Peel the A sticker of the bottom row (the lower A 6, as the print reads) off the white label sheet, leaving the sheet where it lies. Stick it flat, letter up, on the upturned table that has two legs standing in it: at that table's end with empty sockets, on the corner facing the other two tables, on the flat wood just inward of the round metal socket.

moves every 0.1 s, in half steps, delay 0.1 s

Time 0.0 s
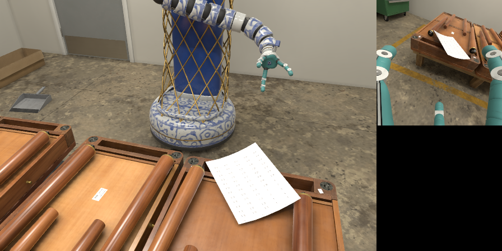C533 R587633547489530405405524519142t500418647i571541647m429541647e539593643

hold
R500502500
R500512500e500514500
R500528500e500530500
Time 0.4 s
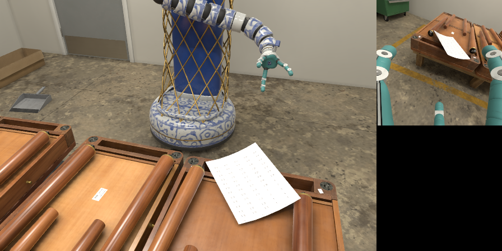C533 R587633547489530405405524519142t500418647i571541647m429541647e539593643

R500546500e500548500
R500560500e500558497
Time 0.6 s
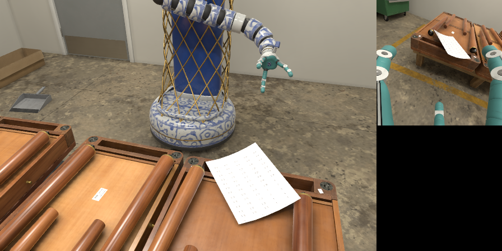C533 R587635547489530405405524519142t500418647i571541647m429541647e539595643

R500568500e500562494
R500564500e499560496
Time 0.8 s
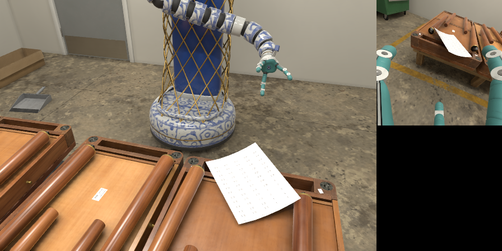C533 R587639547489530405405524519142t500418647i571541647m429541647e539599643

R500562500e500558497
R500554500e500554500
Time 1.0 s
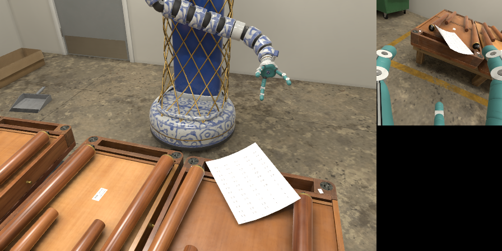C533 R587646546489530405405524519142t500418647i571541647m429541647e539607642

R500552500e500552500
R500550500e500550500
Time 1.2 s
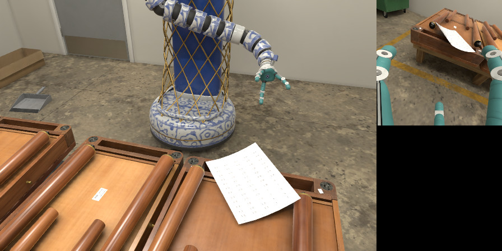C533 R587651546489530405405524519142t500418647i571541647m429541647e539611642

R500548500e500548500
R501546502e500546500
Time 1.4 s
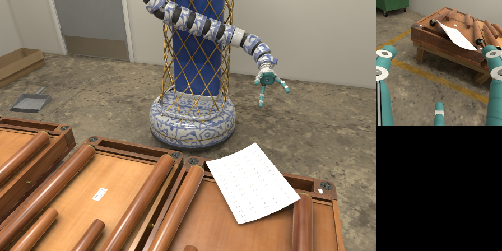C533 R587655546489530405405524519142t500418647i571541647m429541647e539615642

R501544502e500548503
R500548500e500552503
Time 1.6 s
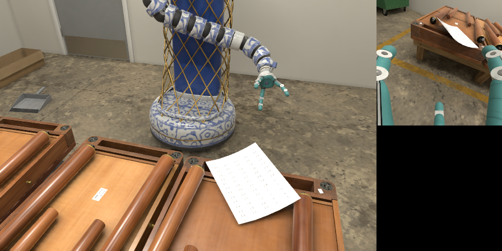C533 R587659546489530405405524519142t500418647i571541647m429541647e539619642

R498546501e501552504
R500538500e501546507
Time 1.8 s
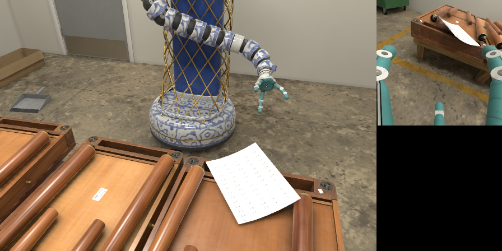C533 R587663546489530405405524519142t500418647i571541647m429541647e539623643

R500522500e500530506
Re500514503
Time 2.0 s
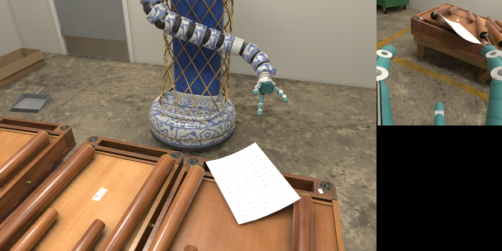C533 R587665547489530405405524519142t500418647i571541647m429541647e539625643

hold
hold
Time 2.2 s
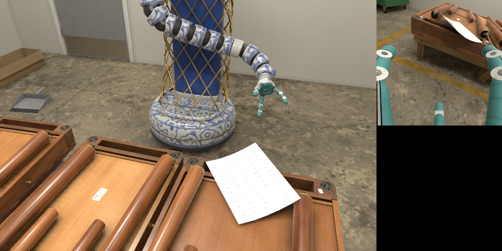C533 R587667547489530405405524519142t500418647i571541647m429541647e539627643

hold
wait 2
Re501506504
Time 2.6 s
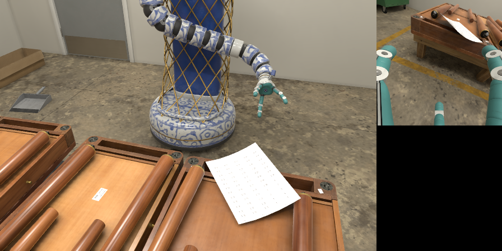C533 R587667546489530405405524519142t500418647i571541647m429541647e539627643

hold
R500498500e501512510
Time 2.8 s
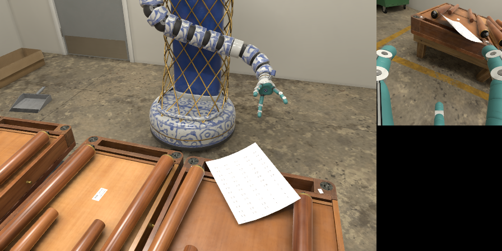C533 R587667546489530405405524519142t500418647i571541647m429541647e539627643

Re502514512
Re502518514
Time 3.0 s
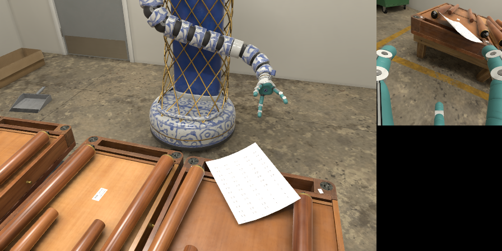C533 R587666546489530405405524519142t500418647i571541647m429541647e539628644

Re503520516
Re503520516
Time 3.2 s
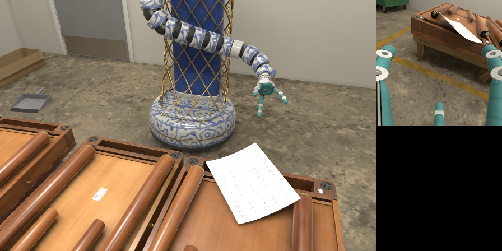C533 R587666546489530405405524519142t500418647i571541647m429541647e539630646

R500500503e504522517
Re504524517
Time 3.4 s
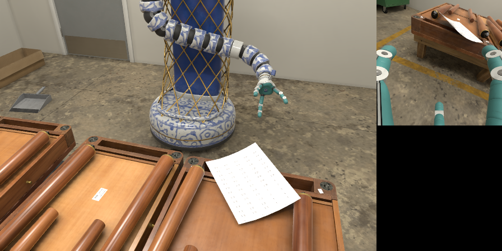C533 R588666546489530405405524519142t500418647i571541647m429541647e540631646

Re504526517
Re506526516
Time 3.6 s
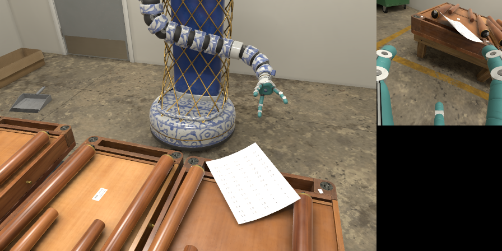C533 R588667547489530405405524519142t500418647i571541647m429541647e540633648

Re507524515
Re504524515
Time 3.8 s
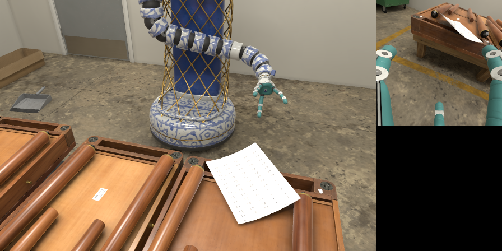C533 R587666547489530405405524519142t500418647i571541647m429541647e541636650

Re507528515
Re509534516
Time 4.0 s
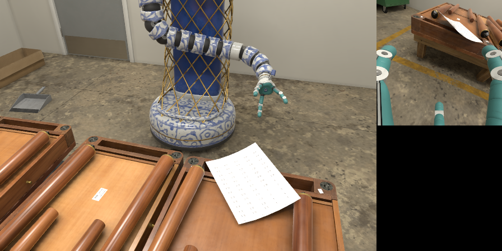C533 R588666547489530405405524519142t500418647i571541647m429541647e541637651

Re510538518
Re511540519
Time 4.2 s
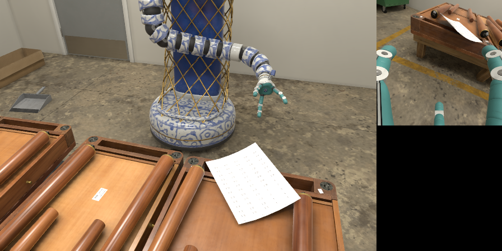C533 R587666546489530405405524519142t500418647i571541647m429541647e541639652

Re511540517
Re512538514
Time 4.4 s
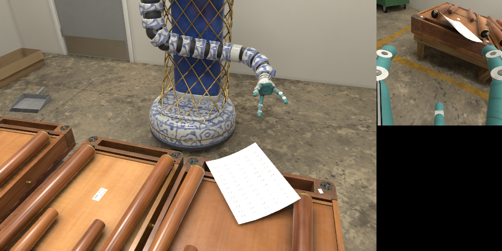C533 R587666546489530405405524519142t500418647i571541647m429541647e543644654

Re510536512
Re511534509
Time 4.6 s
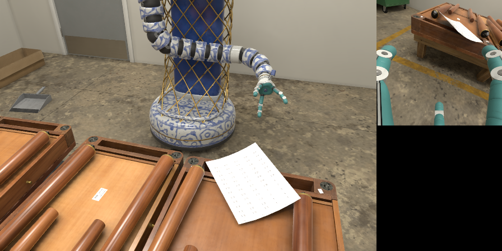C533 R587666546489530405405524519142t500418647i571541647m429541647e544647655

Re511534509
Re509532508
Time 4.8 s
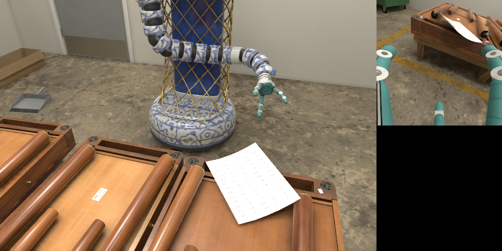C533 R587666546489530405405524519142t500418647i571541647m429541647e544648655

Re508532506
Re509532505
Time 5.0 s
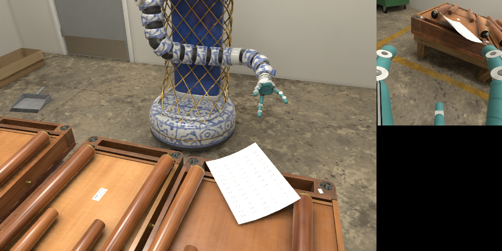C533 R588666547489530405405524519142t500418647i571541647m429541647e545651656

Re511530504
R500500500e508526504
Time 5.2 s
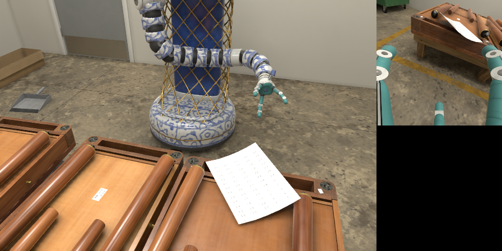C533 R587667546489530405405524519142t500418647i571541647m429541647e545653657

Re507520502
Re504516502
